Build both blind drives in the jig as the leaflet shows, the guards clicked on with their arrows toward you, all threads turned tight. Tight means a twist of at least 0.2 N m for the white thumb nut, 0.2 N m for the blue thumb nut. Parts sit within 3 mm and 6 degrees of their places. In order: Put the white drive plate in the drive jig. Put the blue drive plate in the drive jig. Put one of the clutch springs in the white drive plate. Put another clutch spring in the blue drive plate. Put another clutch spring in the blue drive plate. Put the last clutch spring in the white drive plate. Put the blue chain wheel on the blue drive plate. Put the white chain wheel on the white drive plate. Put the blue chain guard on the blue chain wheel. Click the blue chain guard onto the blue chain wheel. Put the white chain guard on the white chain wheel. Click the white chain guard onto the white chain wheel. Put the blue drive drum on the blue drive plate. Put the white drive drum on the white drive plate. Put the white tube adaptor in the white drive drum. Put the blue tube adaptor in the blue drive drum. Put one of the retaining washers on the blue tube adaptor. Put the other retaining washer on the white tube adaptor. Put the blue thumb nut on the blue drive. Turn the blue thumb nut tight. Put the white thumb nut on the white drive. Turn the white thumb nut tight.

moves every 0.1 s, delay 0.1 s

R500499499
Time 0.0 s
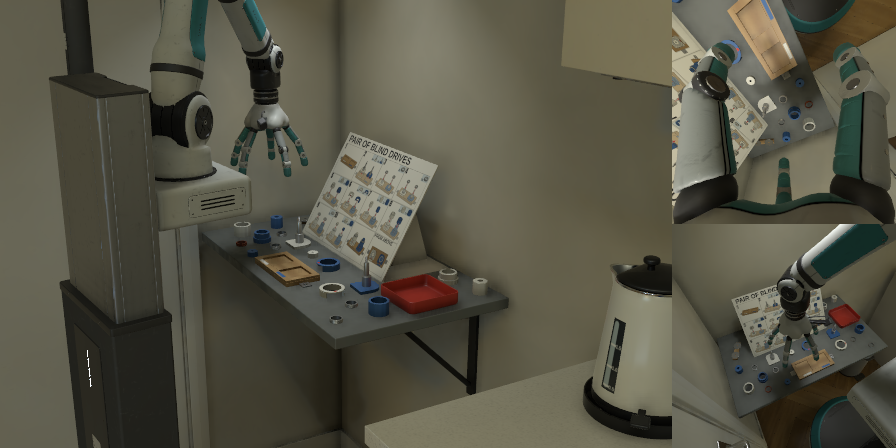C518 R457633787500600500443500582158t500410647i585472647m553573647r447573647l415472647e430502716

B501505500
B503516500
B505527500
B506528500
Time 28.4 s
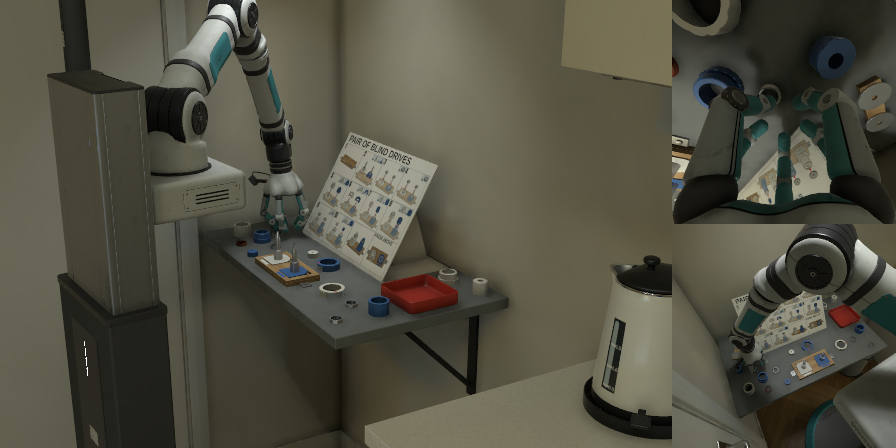C518 R465688835509600500599491508044t500471646i529491646m517524646r483525646l472491646e440544775

hold
hold
R497493498
R495485498
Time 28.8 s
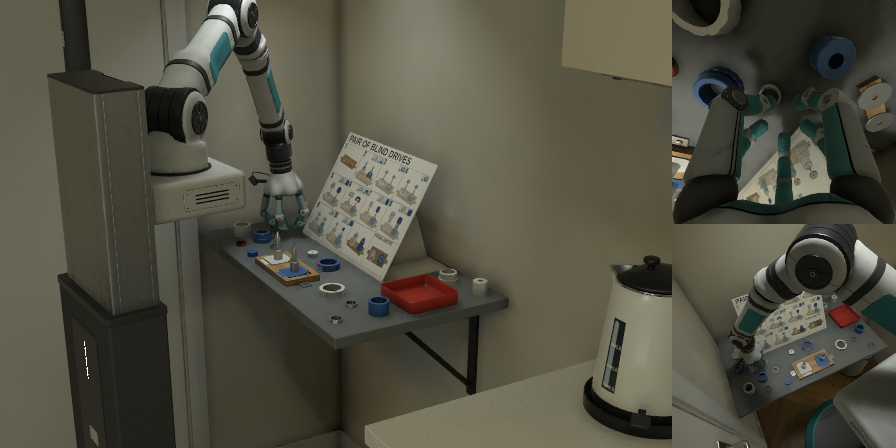C518 R464687834509600500599491508044t500471646i529491646m517524646r483525646l472491646e440543774

R491473498
R489463498
R488461498
R489465497
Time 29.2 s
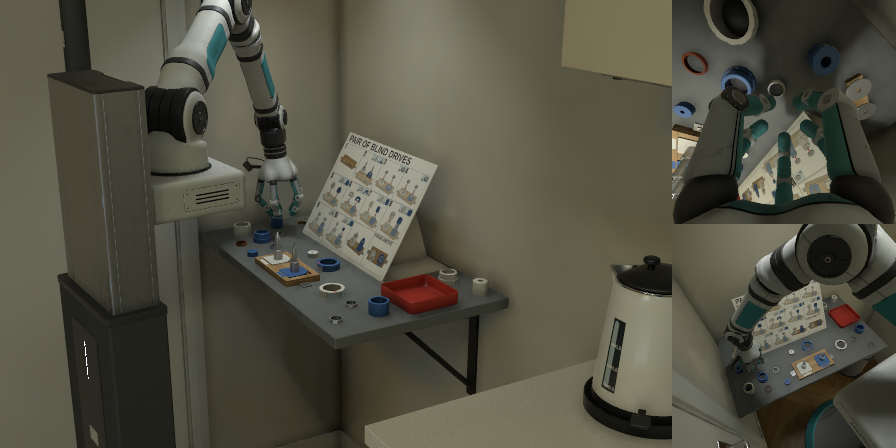C518 R459672834509600501599491508044t500471646i529491646m517524646r483525646l472491646e436534769

R492475498
R495484499500499501500
hold
R500497498500500500500
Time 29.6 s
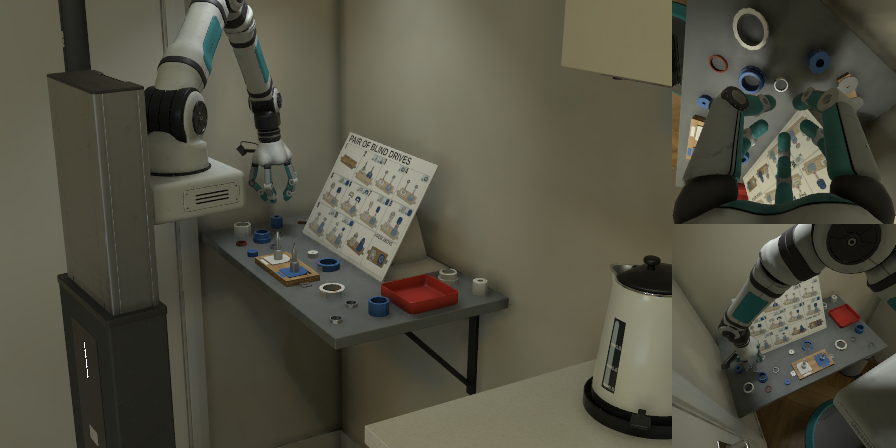C518 R458666834508600501599491509044t500471646i529491646m517524646r483525646l472491646e434529766

hold
hold
Rt500499501i501500501r499500501l499499501
Rt500491503i513496504m505507503r495507503l487496504
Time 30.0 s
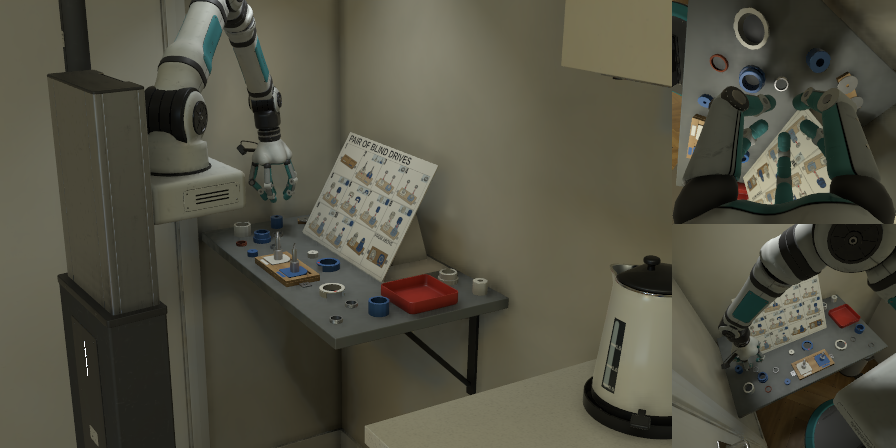C518 R458666834509600501599491509044t500470647i529491647m517524646r482525647l471491647e434529766

Rt500472506i539487505m517523506r483522506l459486505
Rt500456504i563479495m528538504r472538503l434479494
Rt500451498i563479486m530541498r470541498l431478481
Rt500465494i544486483m522529494r479530494
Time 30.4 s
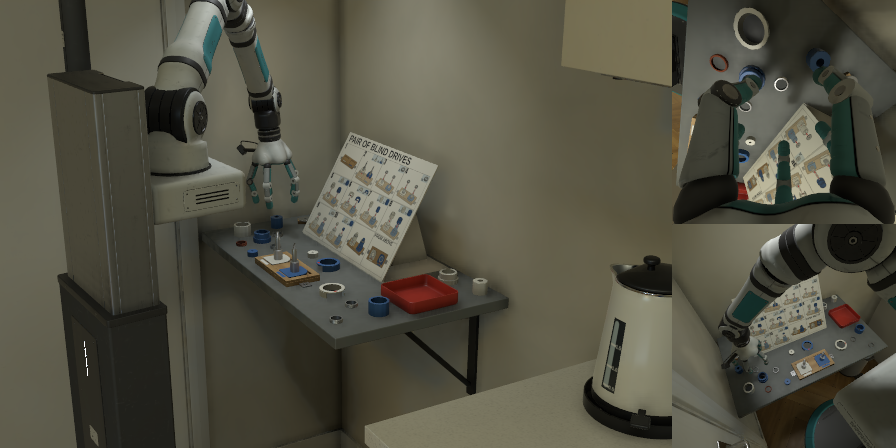C518 R458666834509600501599491509126t500429652i584473647m542557652r458558652l414472647e434529766

Rl476492485
Ri512496491l489496492
Ri510497492r498502499l495498495
Rt500499500i508497493
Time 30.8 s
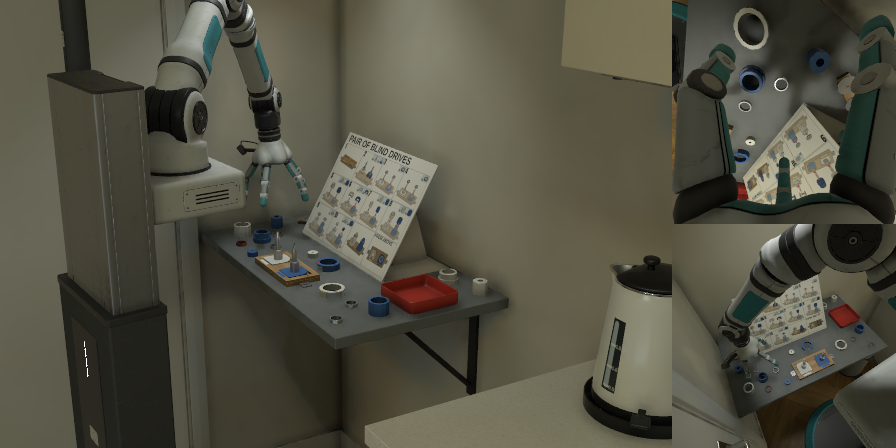C518 R458666834509600501599491509158t500410646i610465632m553572647r447573647l389464631e434529766

R500500499t500512500m498497500r502497500
R500503499t500514500i502499498m495494500r504494500
R500505499500500501500t500512500m494492500r506492500
R500505499t500507500m494492500r506491500
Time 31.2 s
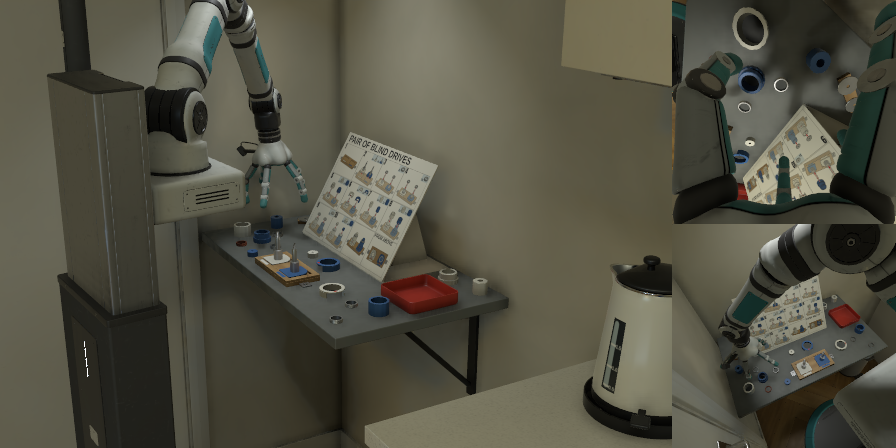C518 R458668834508600500599492509145t500423647i613463629m549566647r451567647l391465633e435530766

R500505498500500501500t500505500m494492500r506491500
R499506498500500501500t500505500m493491500r506491500
R499507499500500502500t500504500m493491500r507491500
R500508499t500505500m493491500r507491500
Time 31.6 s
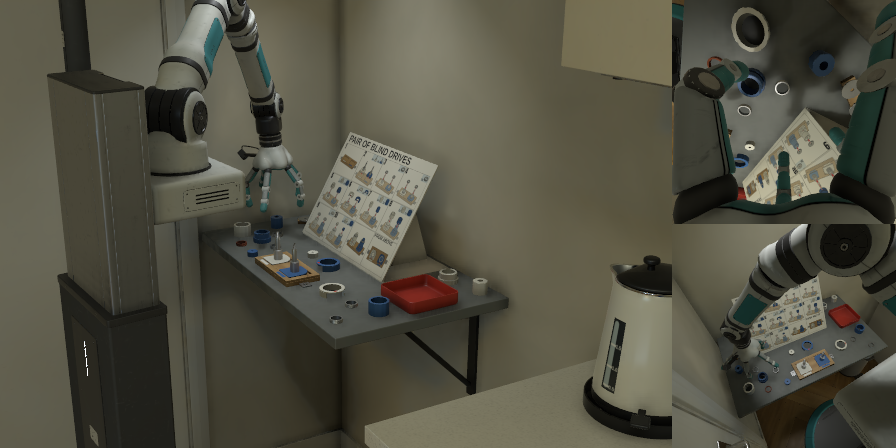C518 R458671834506600500599494509124t500429647i613463629m541556647r459557647l392465633e435532768

R501510499500500502500t500506500m493491500r507491500
R500512499t500507500m493491500r507491500
R500512499500500502500t500507500m493491500r507491500
R499512498500500502500t500508500m493490500r507491500
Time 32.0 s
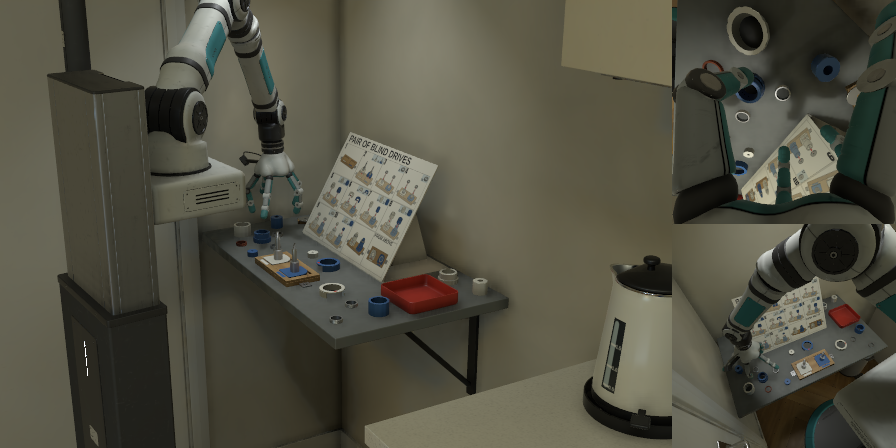C518 R458676834504600500600496509102t500437647i613463629m533546647r467546647l392465633e437535770

R500512498500500502500t500508500m493490500r507490500
R500510499t500508500m493490497r507490497
R500508499501500501500t500508500m493490493r507490493
R500506499501500501500t500510500m493491489r507490489
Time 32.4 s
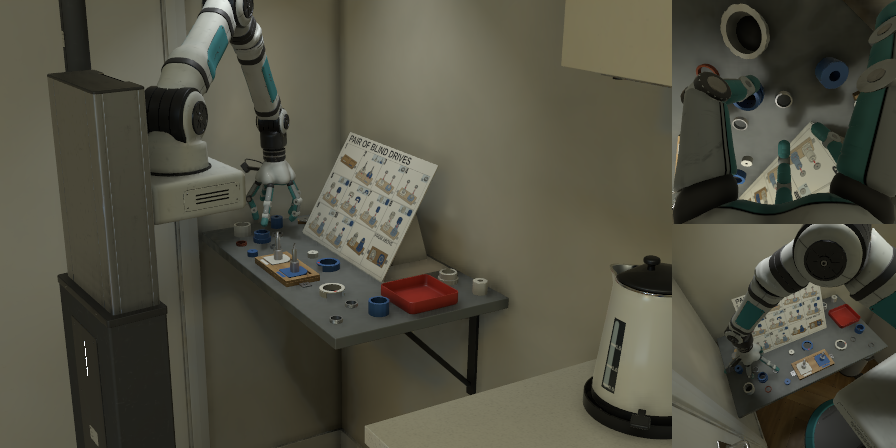C518 R458681834501600500600499509072t500448647i613463629m523532642r477533643l392465633e438539772

R500505498500500501500t500511498m494491488r506491488
R500505498t500511494m494492492r506492492
R500505499t500511491m498497496r502497496
R500503499t500511488m498497499r502497499
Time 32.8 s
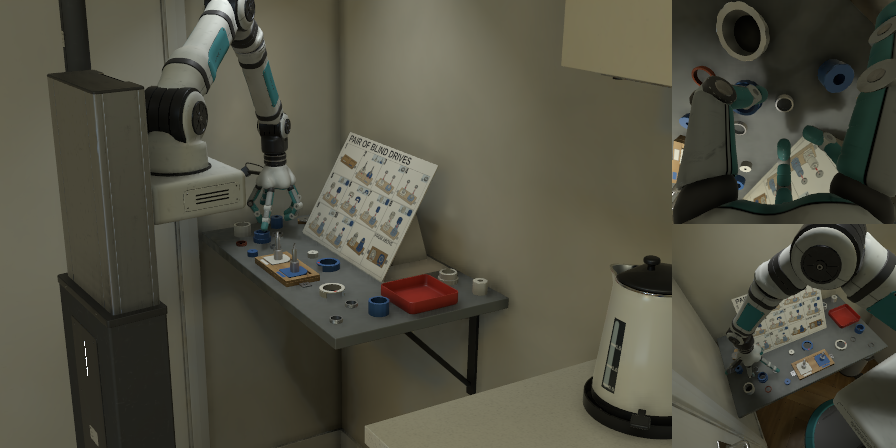C518 R458684834501600500600499509051t500460641i613463629m518524633r482525633l392465633e439541773

R500501499t500511491
Rt500507498i499500501m498498499r502497499l496499496
Rt500506500i496501504m495493496r505493496l498499498
Rt500496501i500500501m500499500r500499500l496499496
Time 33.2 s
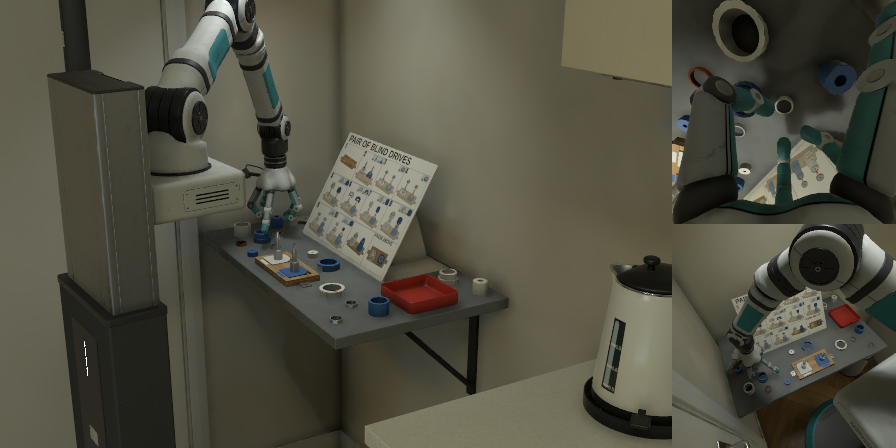C518 R458684834501600500600499509039t500471635i612463630m516522632r484522632l392465633e439541773

Rt500499498m501501501r499501501
Rt500501498m502502502r498503502
Rm501502501l496499496
hold
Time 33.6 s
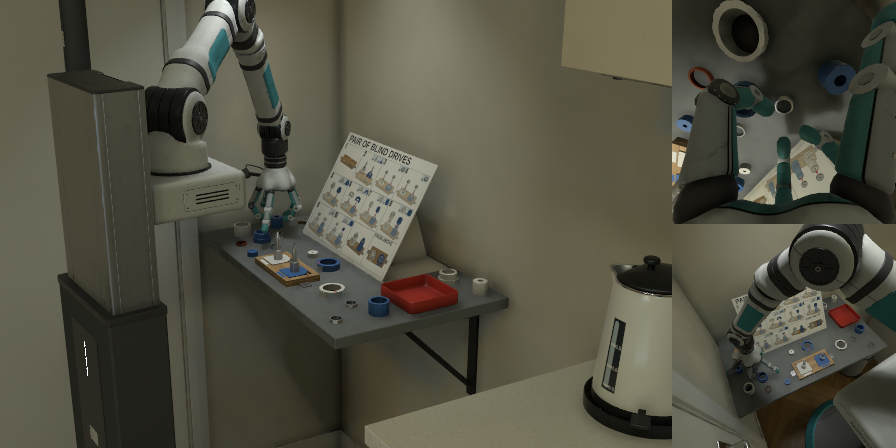C518 R458684834501600500600499509039t500471633i611464630m516522632r484522632l392465633e439541773

hold
R499508498i502500498
R499517498500500501500
R499523498
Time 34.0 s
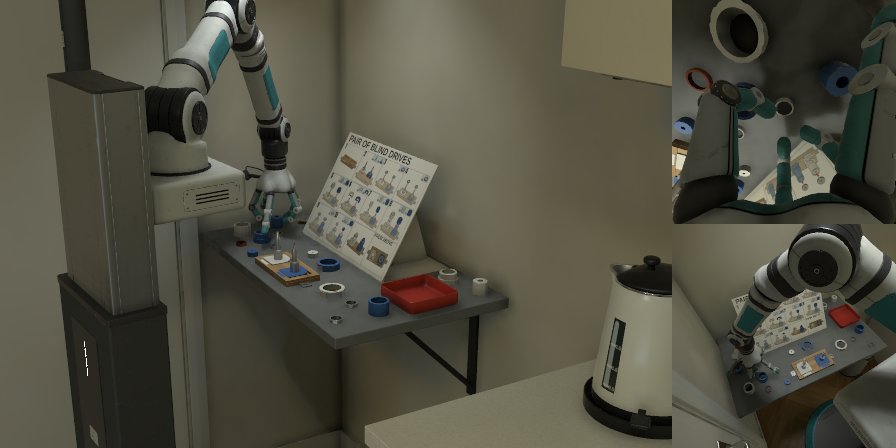C518 R458688834500600500600500509039t500472633i611464631m516523633r484522633l392465633e440544775

R500523499
R499518499i503499497l496498496
R499510499
R500503498
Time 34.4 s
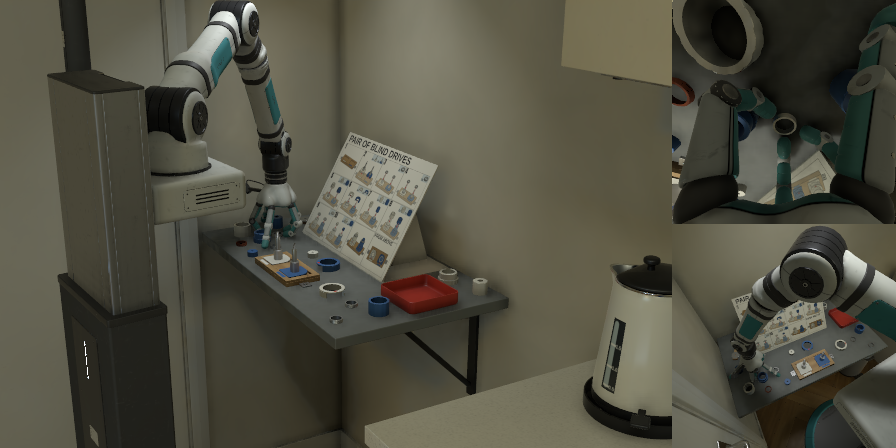C518 R457696834500600500600500509039t500472633i611464631m516522632r484522633l391465633e440549778

R500500498
Ri502499498l496499496
hold
Rt500502500i501499499m499499500r501499500
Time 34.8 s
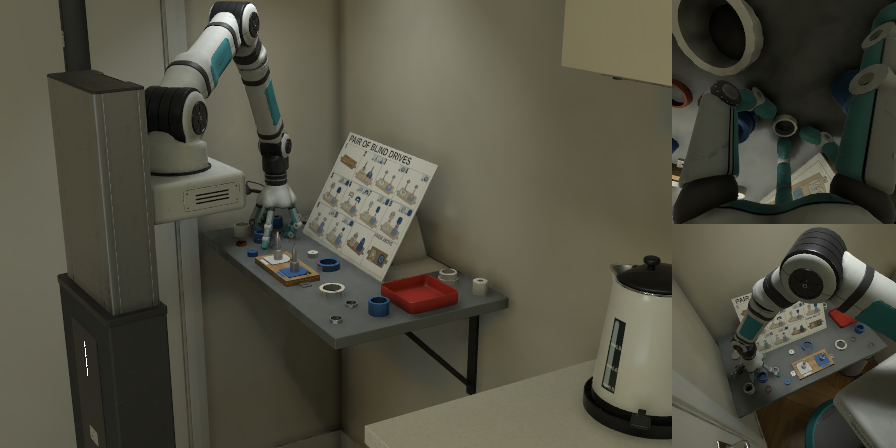C518 R458696834500600500600500509039t500472632i613464630m516522632r484522632l391464632e440549778

Rt500505500m497496500r503496500
hold
Rt500504500r503496500
Rt500504500m497496500r503496500
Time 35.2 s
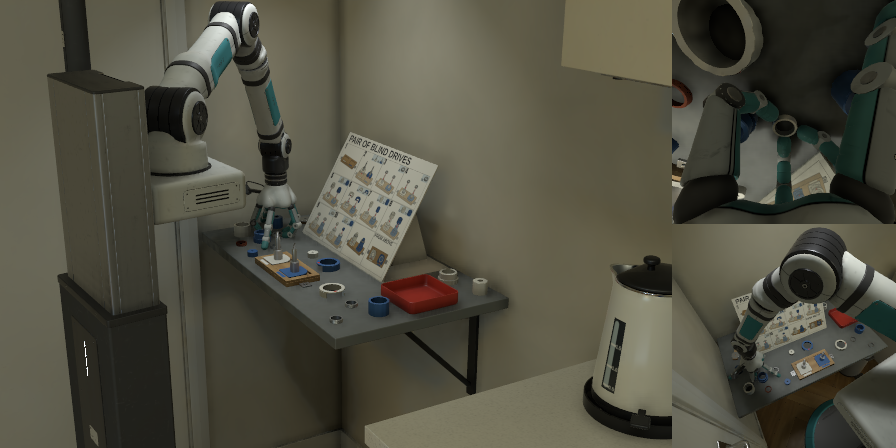C518 R458696834500600500600500509030t500477632i613463629m514519632r487519632l391464632e440549778

hold
Rt500504500m498496500r503496500
Rt500500499m500500499r500499499l497499497
Rt500501498i497501503m499499498r501499498l500500499
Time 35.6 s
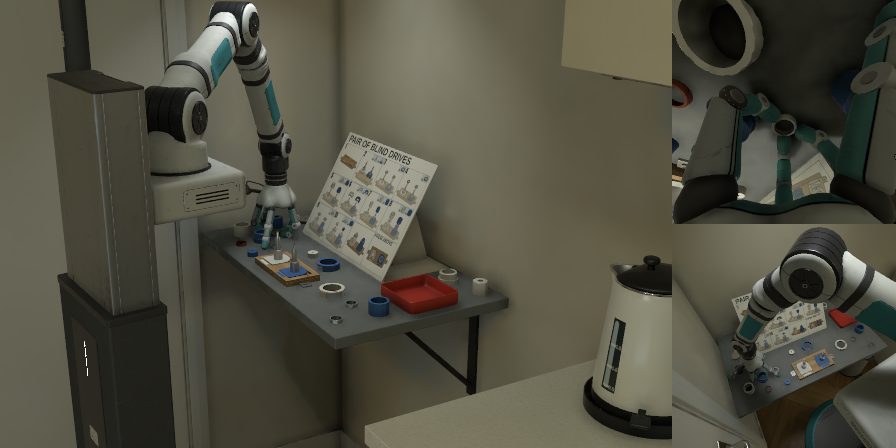C518 R458696834500600500600500509025t500479633i613463629m513517633r488516633l391464632e440549778

R500497499i495502505l502501502
R500493499t500503499i494502506m498498499r501498499l503501502
R500488499i494502505l502501502
R500485498
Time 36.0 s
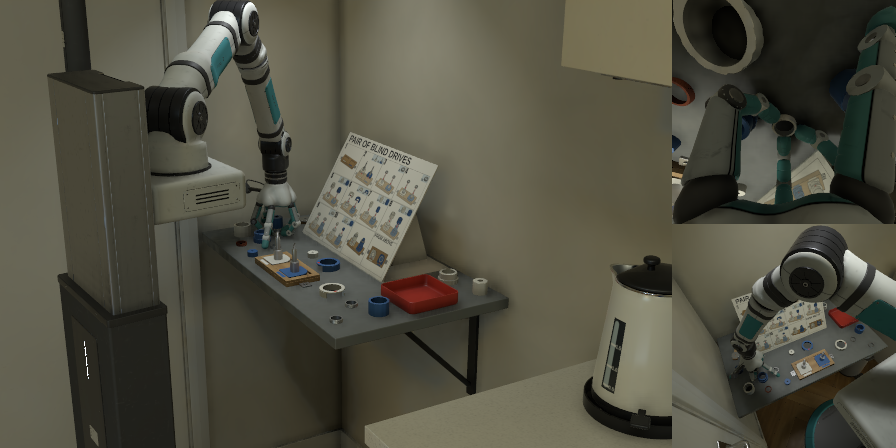C518 R458694834500600500600500509026t500479632i606465635m512517632r488517632l394466635e440548777

R500475495r502498499l504501503
R500468488l502500501
R502467473
R503473457l501500501
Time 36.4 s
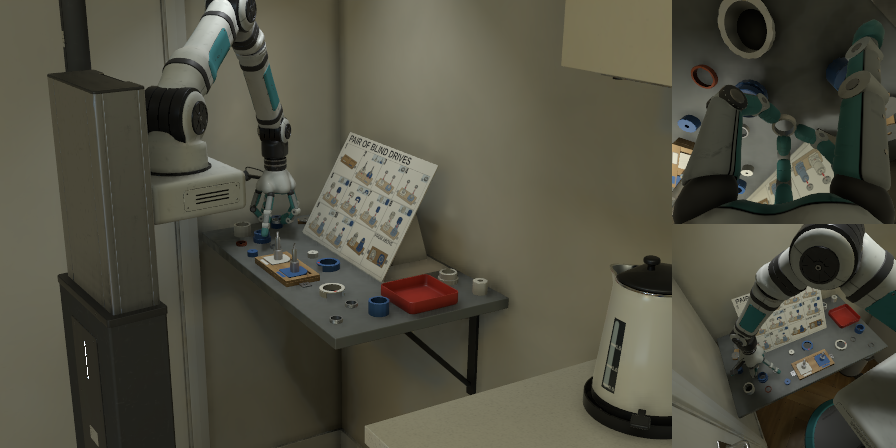C518 R458682828500600500600500509025t500480632i602467638m512517632r488517632l397466637e439537770

R504479449i502499498l504501502
R504484447
R503486446l501501501
R503486446l502501502
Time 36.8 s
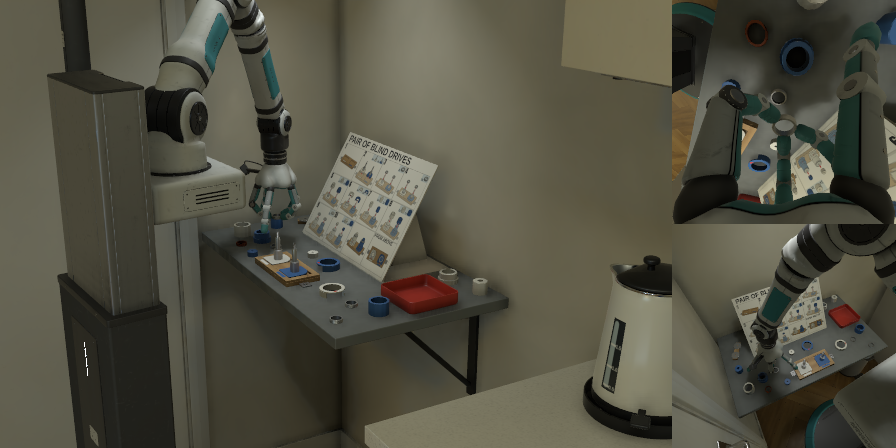C518 R459675806500600500600500509025t500480632i600467640m512517632r488517632l400467639e440524758

R504485446500499500500
R504486447l501500500
R503490453l498499498
R502494462l498499498
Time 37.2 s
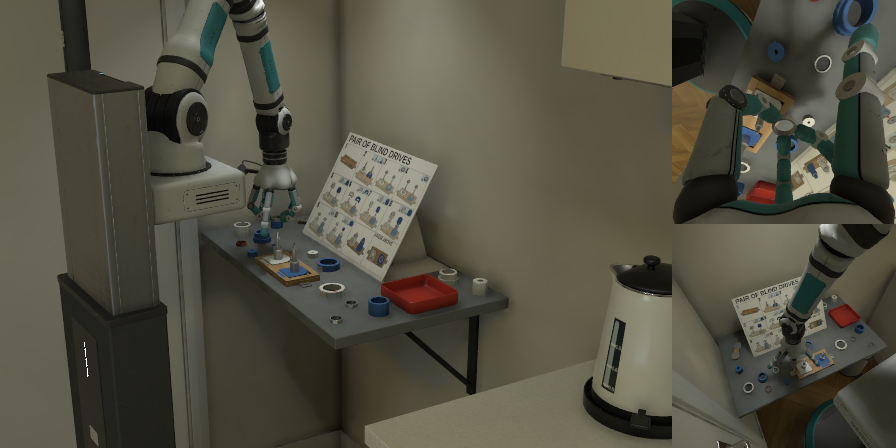C518 R461669785500600501600500510025t500480632i600467640m512517632r488517632l401468640e441514746

R502498475m499498499l501501501
R501502487
R501503494
R500502496
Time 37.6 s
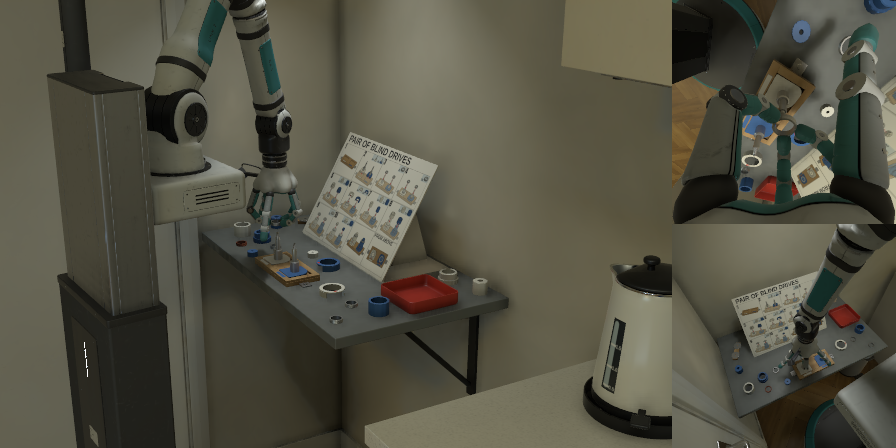C518 R461670778500600500600500510025t500479632i600467640m513517632r488517632l401468640e442513743

Rl500500499
hold
hold
Rl501500500
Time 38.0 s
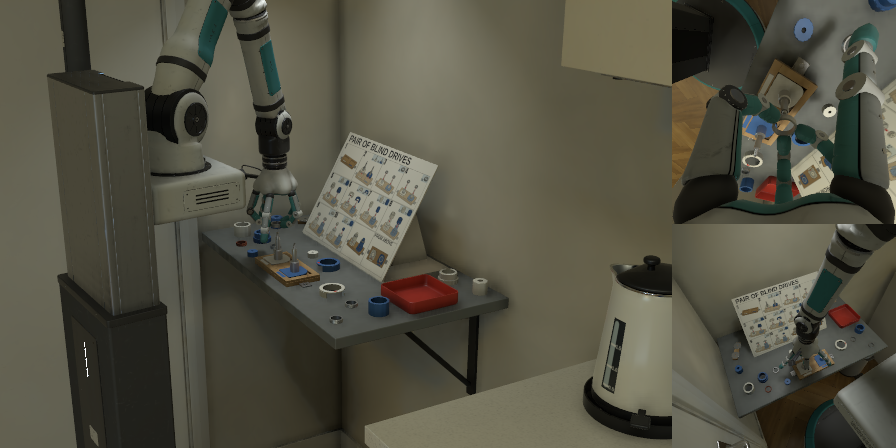C518 R461670777500600500600500510025t500479632i600467640m513517632r488517632l402468640e442513743

hold
hold
hold
R501507498
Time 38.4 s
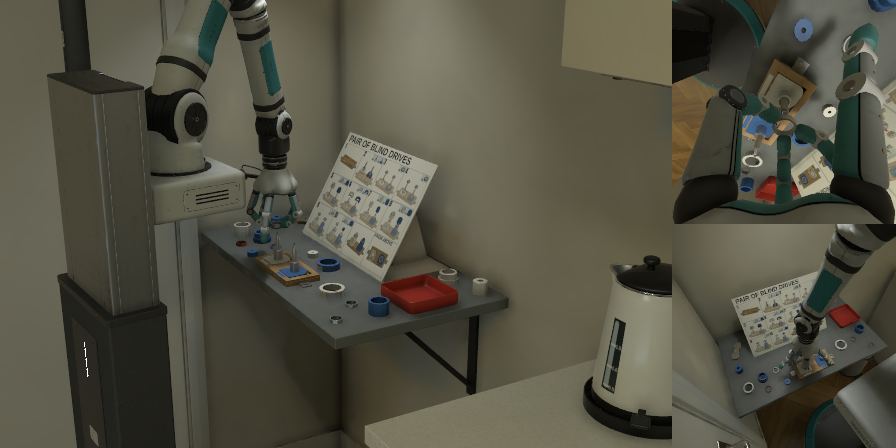C518 R461670777500600500600500510025t500479632i600467640m513517632r488517632l403469640e442513743

R501516498
R501524498
R500528498
R500524498
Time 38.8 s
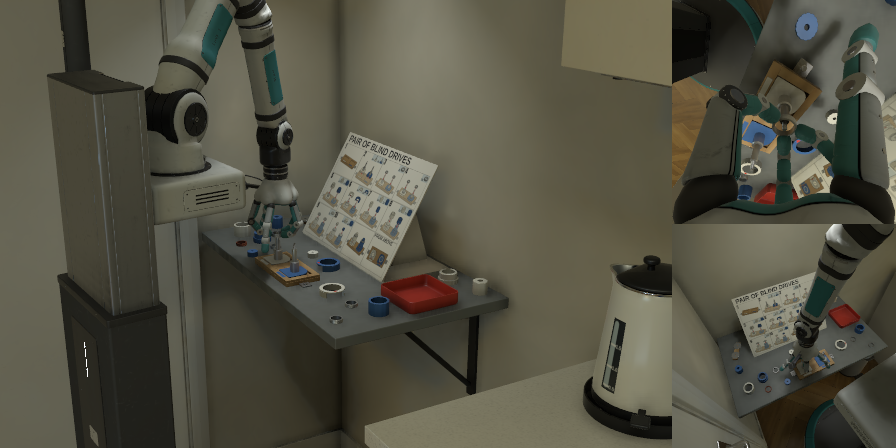C518 R462680777500600500600500510025t500480632i600467640m513517632r488517632l403469640e447520751

R500516499
R500510499
R500508499
R500509499
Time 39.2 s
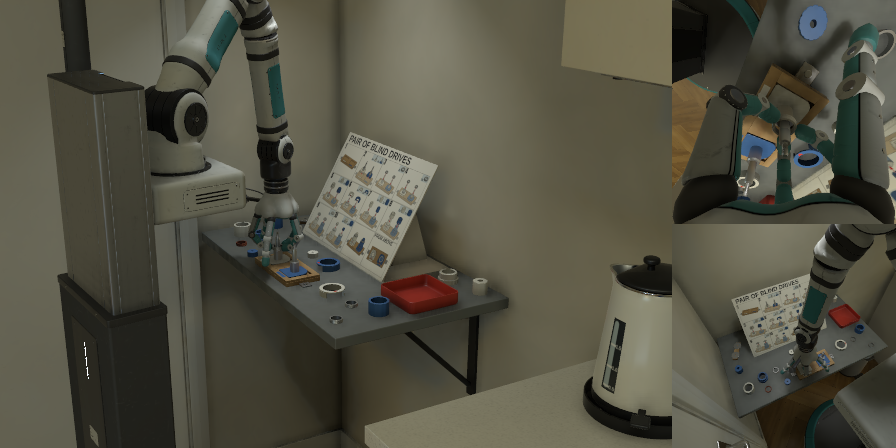C518 R462686777500600500600500510025t500479632i600467640m513517632r488517632l403469640e449524755

R499511498
R499512498
R500510499
R500505499
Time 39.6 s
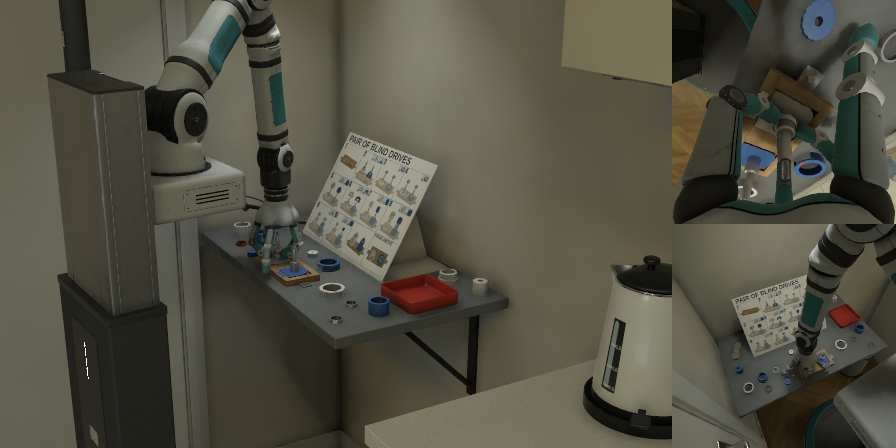C518 R462691777500600500600500510025t500479632i600467640m513517632r488517632l403469640e451528758

hold
hold
R500499499t500502499i504499497m498499499r501499499
Rt500501500i501500499m499500500r501500500
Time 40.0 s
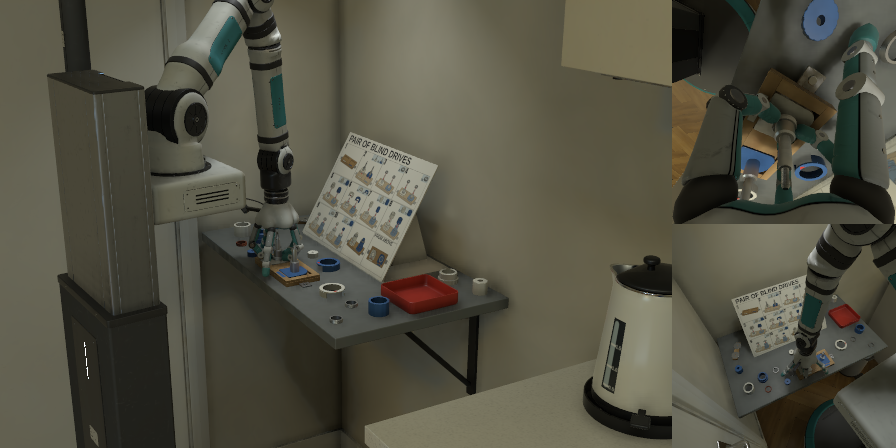C518 R462691777500600500600500510025t500479632i600467640m513517632r488517632l403469640e451529758

Rt500499500i501500500m501500500r500501500
Rm501500500
Rt500499500i502499499m501501500r499501500
Rt500499500
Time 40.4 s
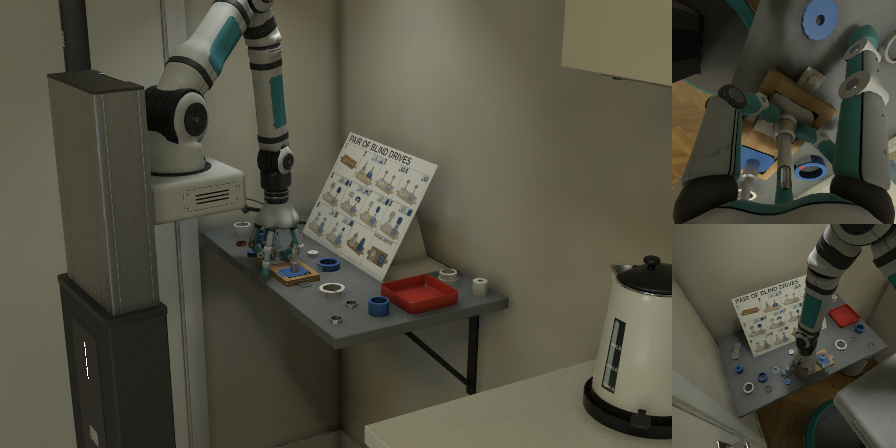C518 R462691777500600500600500510028t500478633i600467640m514518633r488518632l403469640e451529758

Rt500496500m502503500r498503500
Rt500494500i504499497m503505500r497504500l495498497
Ri506498496m502504500r497504500l491497495
Ri511497491l491497494
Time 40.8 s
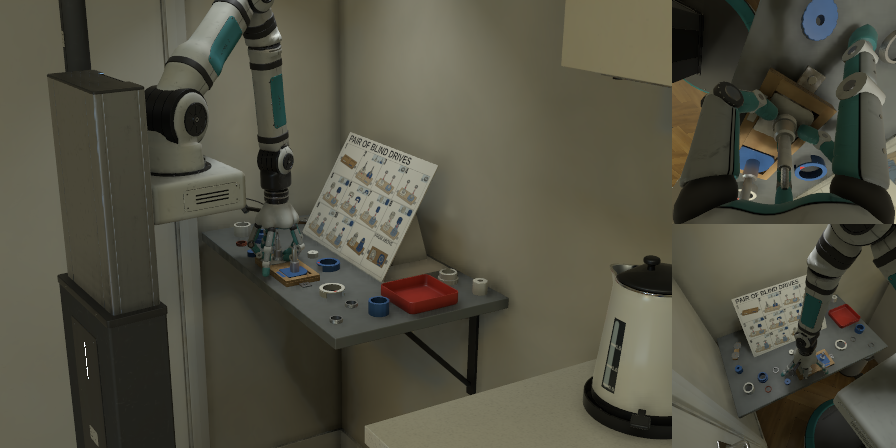C518 R462691777500600500600500510037t500473633i601467639m516522633r485521632l399467638e451529758

Ri508498493m501501500l490497493
Ri507498494l493498494
Ri506498495l494498495
R500494499
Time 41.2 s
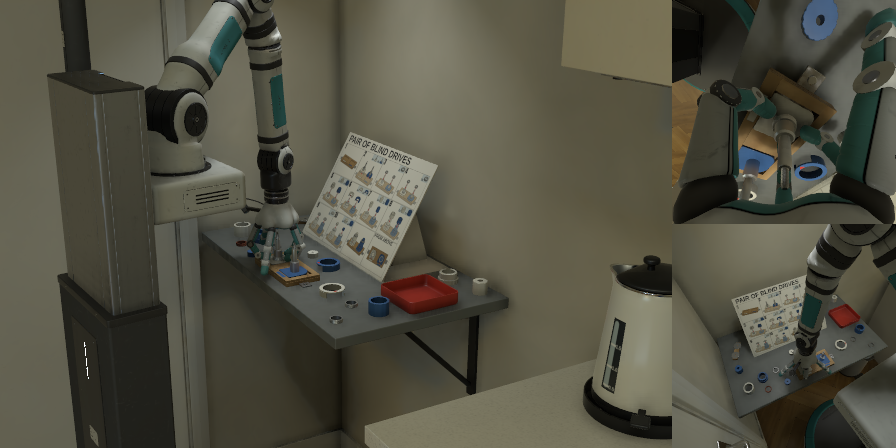C518 R462691777500600500600500510039t500472633i610464631m517523633r484522633l389464631e451529758

R500486499
R500471498
R499459501
R497458516500504500500
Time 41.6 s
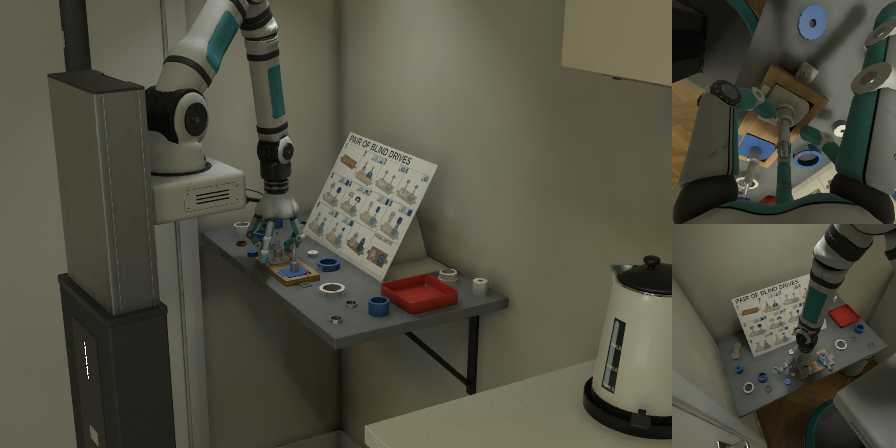C518 R462680777500600501600500510040t500472633i613463629m517523633r484522633l387463629e447520751

R495469532499509500500
R495491546499512500500
R494512553500513500500
R494523551500513500500
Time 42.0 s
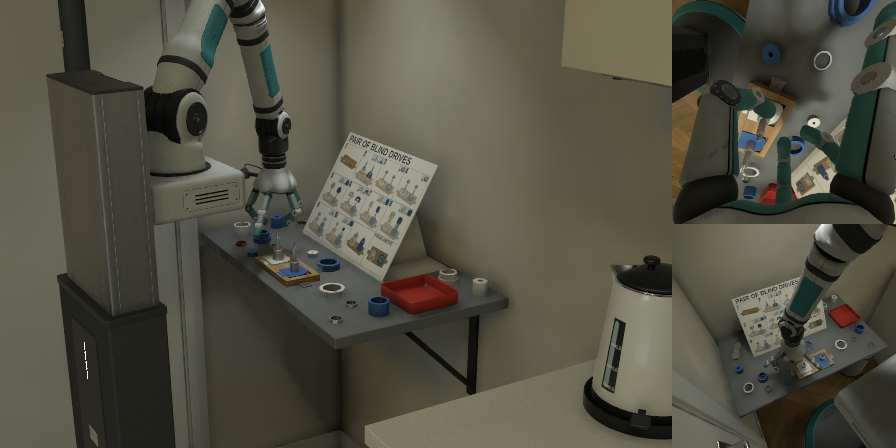C518 R460675795500600499600500494040t500472633i613463629m517523633r484522633l387463629e441521755

R495523543501511500500
R496517526501507500500
R498511512501504500500
R499506504
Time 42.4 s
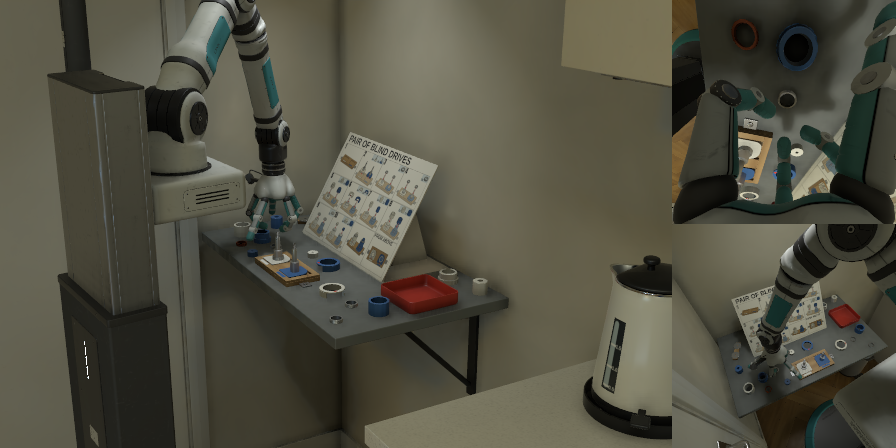C518 R458683809500600499598500482040t500472633i613463629m517523633r484522633l387463629e441530764

R500503501
R500501500
hold
hold
